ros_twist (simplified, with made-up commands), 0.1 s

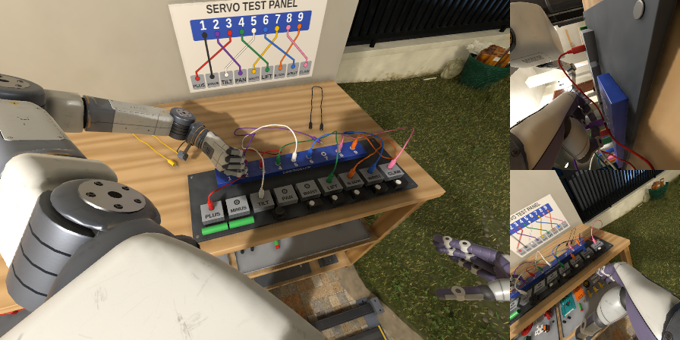R 426 -143 106, -21 82 -53, 98 15 -15, 96, tips 15 -12 123, 21 106 124, 4 106 125, -13 107 122, -28 104 102. L 414 332 56, 70 -57 -42, 61 79 -5, 1, tips 17 -35 107, 18 -57 108, 7 -45 63, -10 -43 56, -22 -42 51. Base. Head 40 50. Camera 109 49 525, 49 41 -77, 64 -77 0

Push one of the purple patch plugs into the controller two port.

right_twist: {linear: {x: 0.000, y: 0.000, z: 0.000}, angular: {x: 0.00, y: 0.00, z: 0.00}}
right_gripper: {position: 0.096}
right_thumb: {thumb_x: 0.000, thumb_y: 0.000, thumb_z: 0.000}
right_index: {index_x: 0.000, index_y: 0.000, index_z: 0.000}
right_middle: {middle_x: 0.000, middle_y: 0.000, middle_z: 0.000}
right_ring: {ring_x: 0.000, ring_y: 0.000, ring_z: 0.000}
right_little: {little_x: 0.000, little_y: 0.000, little_z: 0.000}
left_twist: {linear: {x: 0.001, y: -0.001, z: -0.003}, angular: {x: 0.00, y: 0.00, z: 0.00}}
left_gripper: {position: 0.001}
left_thumb: {thumb_x: 0.000, thumb_y: 0.000, thumb_z: 0.000}
left_index: {index_x: 0.000, index_y: 0.000, index_z: 0.000}
left_middle: {middle_x: 0.000, middle_y: 0.000, middle_z: 0.000}
left_ring: {ring_x: 0.000, ring_y: 0.000, ring_z: 0.000}
left_little: {little_x: 0.000, little_y: 0.000, little_z: 0.000}
cmd_vel: {linear: {x: 0.000, y: 0.000}, angular: {z: 0.00}}
head: {pan: 0.00, tilt: 0.00}
